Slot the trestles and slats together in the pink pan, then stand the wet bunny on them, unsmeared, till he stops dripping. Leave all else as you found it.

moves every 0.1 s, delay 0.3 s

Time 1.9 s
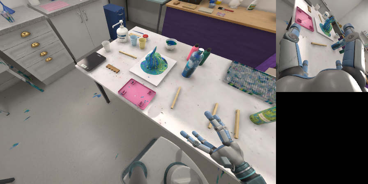C557 R571616280464524590593497537160t500407658i593500658m500593658r407500658e574550193 E547557

hold
R500498500
R500493500e500493500
R500486500e501486500
R500480500e500481500
R500476500e496478499
R500474500e497476499
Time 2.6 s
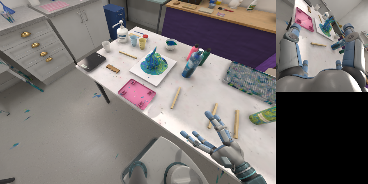C557 R571615280464524590593497537160t500407658i593500658m500593658r407500658e574551193 E547557

R500475500e499476499
R500478500e500478500
R500479500e501479500
R500479500e500479500
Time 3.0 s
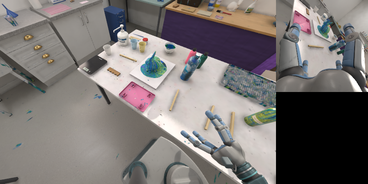C557 R571614280464524590593497537160t500407658i593500658m500593658r407500658e573551192 E547557

R501479500e500479500
R500478500e500478500
R500478500e500478500
R500479500e501478500
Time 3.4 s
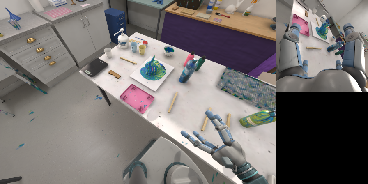C557 R571614280464524590593497537160t500407658i593500658m500593658r407500658e573550192 E547557

R499480500e501479501
R500480501e502479501
R500482501e504480502
R500489500e505485502
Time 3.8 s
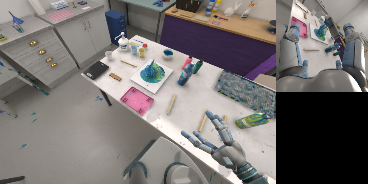C557 R571614279464524590593497537160t500407658i593500658m500593658r407500658e573550192 E547557

hold
R500499500
hold
hold
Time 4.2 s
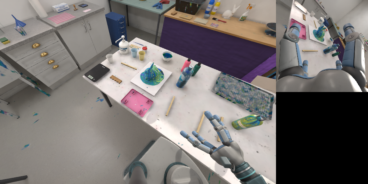C557 R571616280464524590593497537160t500407658i593500658m500593658r407500658e574550193 E547557

hold
E497500
E482499
E455496
E422493
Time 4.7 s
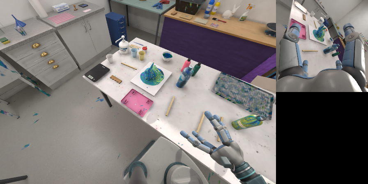C557 R571616280464524590593497537160t500407658i593500658m500593658r407500658e574550193 E547557

E391491
E368489
E357488
E358488
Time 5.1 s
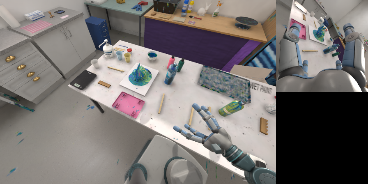C556 R559616294446524580582497556160t500407658i593500658m500593658r407500658e582550210 E535556

E372489
E397492
E430494
hold
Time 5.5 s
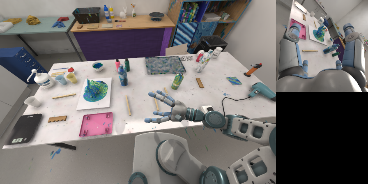C553 R514617317410524535535497593160t500407658i593500658m500593658r407500658e580551261 E500553

hold
hold
hold
hold
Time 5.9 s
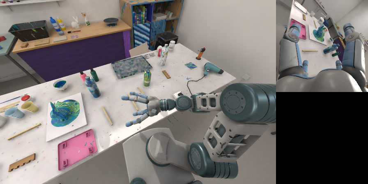C552 R488617318403524507506497600160t500407658i593500658m500593658r407500658e568551284 E482552

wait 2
R506503507502500488500t500511500i489500500m500489500r511500500e496492472
R512505514503501475500t500505502i492500503m500492503r508500503
R515505517504502470500t500503500i497500500m500497500r503500500
R515505520504503470500t500503499i498500499m500498499r502500499
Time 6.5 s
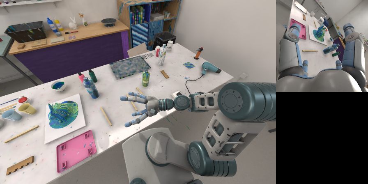C551 R487618318404526505505497600160t500407658i593500658m500593658r407500658e568551284 E482552

R516506521505503470500t500502498i500500498m500500498r500500498
R516506519505502469500t500503499i498500499m500498499r502500499
R516507520505502469500t500501500i499500500m500499500r501500500e511500502
R517507522505502470500t500510502i486500503m500486503r514500503e515501516
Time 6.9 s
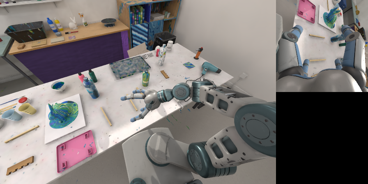C551 R494621325423563510504489599152t500415658i586500658m500586658r414500658e566547267 E482552

R517508523505501470500t500502500i497500500m500498500r503500500e514501530
R519510524506501470500t500506501i492500502m500492502r508500502e508501540
R525514531506499476500t500496499i504500498m500504498r496500498e499500536
R533518538505498483500
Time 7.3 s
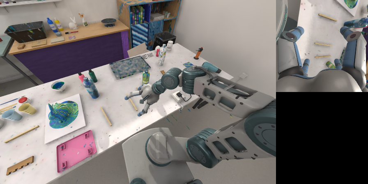C551 R503625334456588517501482598141t500420658i580500659m500580659r420500659e570547267 E482552

R539521544504497488500
R541523546504495492500
R542524547503495494500
R543523547503495494500i501500500
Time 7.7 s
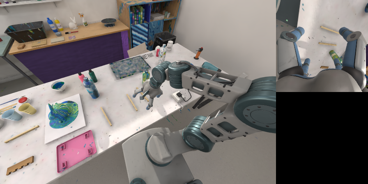C551 R515631348484596523493476597144t500418658i581500658m500581658r419500658e571547280 E482552

R542522547504495495500
R542523547504495495500
R542523547504495495500
R542523547505495495500
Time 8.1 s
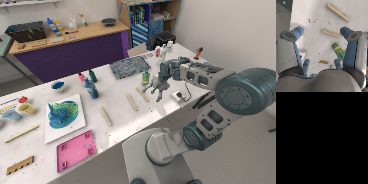C551 R533639368490596526484473595146t500417658i582500657m500582657r418500657e565547289 E482552

R542523547505495497500
R543523547504495498500e510518539
R543523547504495498500e514524538
R543523545504495497500e515524537
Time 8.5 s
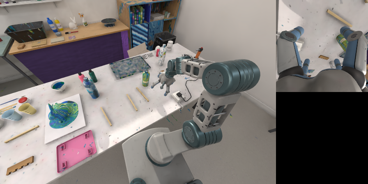C551 R550648388495595530476469592146t500417658i583500657m500582657r418500657e564550304 E482552

R537521539504495495500e511520534
R529518533503497493500
R520512523503498493500
R512508514502499495500
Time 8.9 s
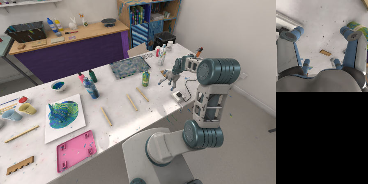C551 R568657407496594534469466589146t500417658i583500657m500582657r418500657e569558321 E482552

R506505506
hold
hold
hold
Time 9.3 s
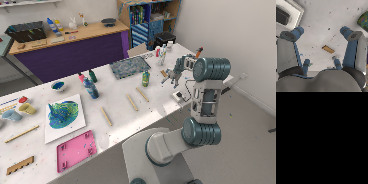C551 R575661416502593537464466587146t500417658i583500658m500582657r418500657e570563330 E482552

hold
B504500499
B516500498
B532500496
B545500494
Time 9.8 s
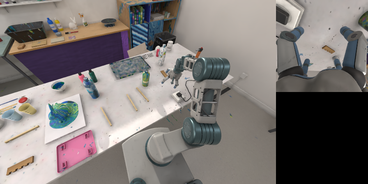C551 R576662416502593537464466587146t500417658i583500658m500582657r418500657e570564330 E482552

B550500493
B548500493
B539500493
B525500495
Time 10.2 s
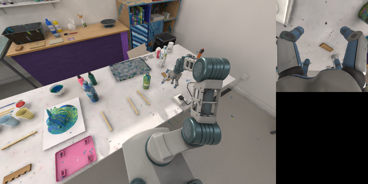C551 R576662416502593537464466587146t500417658i583500658m500582657r418500657e570564330 E482552

B510500498
hold
hold
hold
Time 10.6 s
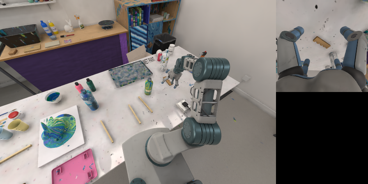C552 R576662415502593537464467587146t500417658i583500658m500582657r418500657e571564329 E482552

hold
hold
hold
E501501
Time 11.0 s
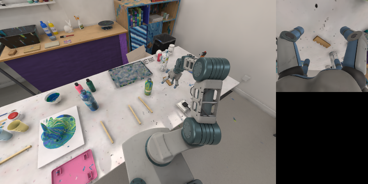C551 R576662416502593537464466587146t500417658i583500658m500582657r418500657e570564330 E482552

E513502
E539505
E571508
E597511
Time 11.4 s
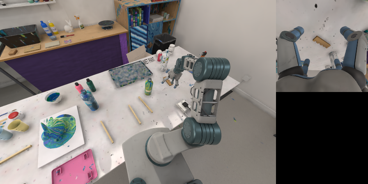C552 R576662415503593537465466587146t500417658i583500658m500582657r418500657e571564330 E482552

E607512
E597511
E569508
hold
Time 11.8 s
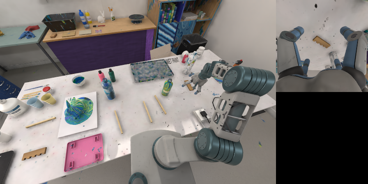C554 R628661384514593534493466594146t500417658i583500658m500582657r418500657e596563304 E500554

hold
hold
hold
hold
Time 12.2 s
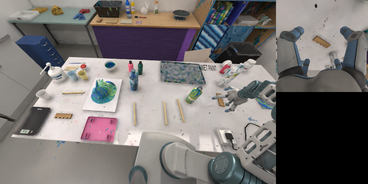C556 R666660341523593529520466592146t500417658i583500658m500582657r418500657e613563273 E516556

hold
R502500502
R515503512496500501500
R529507523493500502500
R533509527491500504500
R528506522491500505500
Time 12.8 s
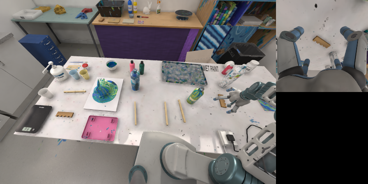C556 R667660339523593529521466592146t500417658i583500658m500582657r418500657e613563272 E517556

R519503515493500503500
R511502510496500502500
R505501504
hold
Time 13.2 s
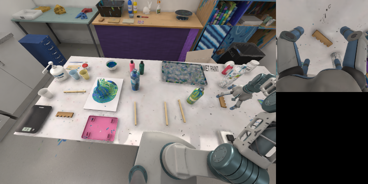C556 R679663348517597518522479595146t500417658i583500658m500582657r418500657e623572287 E517556

R500500500
hold
hold
R505512503497500503500
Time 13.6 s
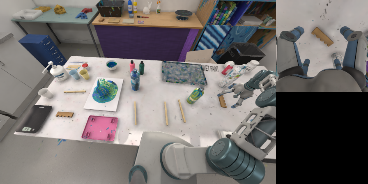C556 R682664351515598514523483596146t500417658i583500658m500582657r418500657e625576292 E517556

R509525507495500506500
R511533511494500507500
R512532510494500506500
R512531509494500506500
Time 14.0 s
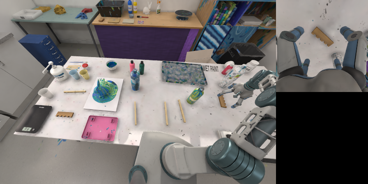C555 R683665351514598513523484596146t500417658i583500658m500582657r418500657e627578294 E517556

R511531509494500506500
R506526506496501504500
R503519503
R502514500
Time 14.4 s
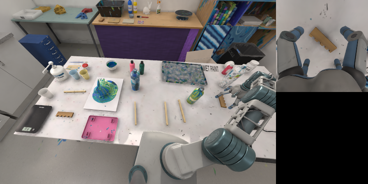C556 R687679355504600504524495597146t500417658i583500658m500582657r418500657e633595305 E517556

R502513500
R501508501
hold
R500502500500500500500
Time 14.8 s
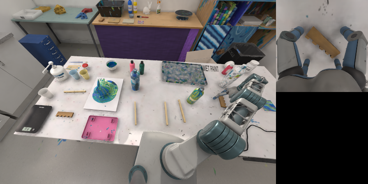C556 R688688356500600500525500597146t500417658i583500658m500582657r418500657e634608311 E517556

hold
Rt500501500i499500500
R501501500t500512500i488500500m500488500r512500500
R501500500
R501500500t500512500i488500500m500488500r512500500
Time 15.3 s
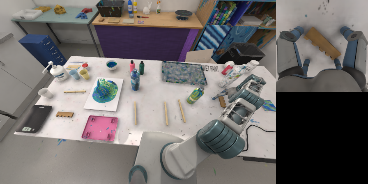C556 R689690356500600500525500597146t500417657i583500657m500582657r418500657e634610311 E517556

Rt500501500i498500500m500498500r502500500
Rt500501500i499500500m500499500r501500500
hold
Rt500502500i499500500m500496500r501500500
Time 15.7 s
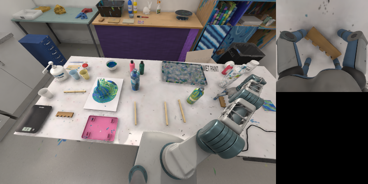C556 R689689356500600500525500597127t500427657i573500657m500573657r428500657e634610311 E517556

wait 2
R500498500
R500495500
R501492500
R500490499
R500487500
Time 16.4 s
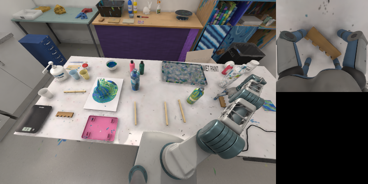C556 R689689356500600500525500597127t500427657i572500657m500573657r428500657e634609311 E517556

R500485500
R500485500
R500485500e500495497
R500486500
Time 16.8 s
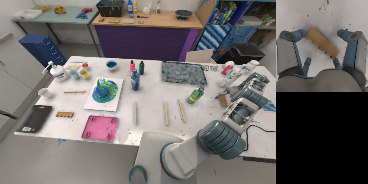C556 R689684356500600500525500597127t500427657i572500657m500573657r428500657e634606311 E517556

R500489500
R500494500
hold
hold
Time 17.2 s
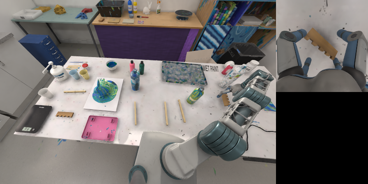C556 R689679356500600500525500597127t500427657i572500657m500573657r428500657e634604310 E517556

hold
R490493495503503506500
R480487490505506511500
R476483485507508514500
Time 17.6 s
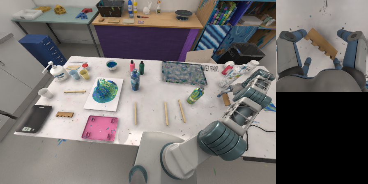C556 R689678356500600500525500597127t500427657i572500657m500573657r428500657e634603310 E517556

R473484486507508515500
R470486486507508515500
R467488483507508515500
R464489480507508516500
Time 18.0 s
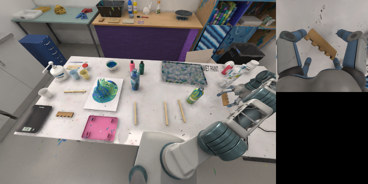C556 R681672353487599508533497594127t500427657i572500657m500573657r428500657e637596304 E517556

R461491480507508516500
R459493481507508515500
R458493480507508514500
R460494480507508514500
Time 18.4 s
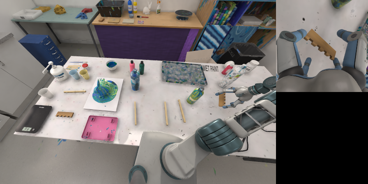C556 R668667347469593520545496589127t500427657i572500657m500573657r428500657e638588296 E517556

R460494481506508515500
R460494481506508515500
R463494482506507514500
R476495488504504509500
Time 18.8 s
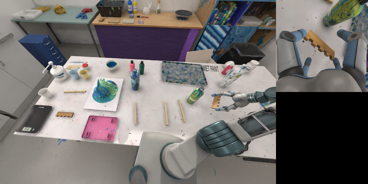C556 R651664339455583533556497583127t500427657i572500657m500573657r428500657e635575287 E517556

R491498496502502504500
R498500500
hold
hold
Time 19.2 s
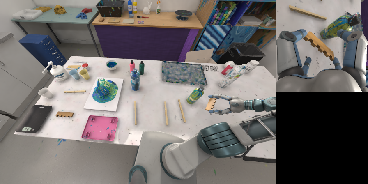C556 R639662334447573543563500578127t500427657i572500657m500573657r428500657e634570280 E517556

hold
R500473500499498497500t500503501i497500501m500496501r503500501
R499445500499497494500t500504501i496500501m500495501r504500501
R495432501499497492500
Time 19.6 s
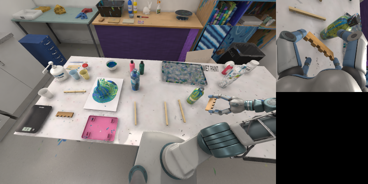C556 R639662334446572543563501578127t500427657i572500657m500573657r428500657e634570280 E517556

R491435503498497493500
R478443508498496493500
R461453513498496493500
R446469518499496494500
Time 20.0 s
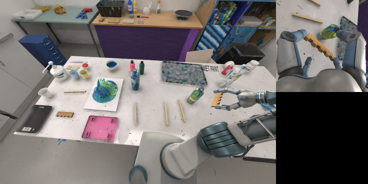C556 R638641334452578540560496580127t500427658i569500658m500573657r432500658e625561278 E517556

R440484521499496494500
R437495522498496493500
R436498522498496493500
R436499521498496493500
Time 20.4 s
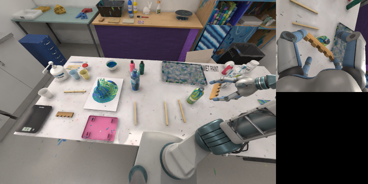C556 R621624340458583536556492583127t500428658i569500658m500573657r432500658e606550279 E517556

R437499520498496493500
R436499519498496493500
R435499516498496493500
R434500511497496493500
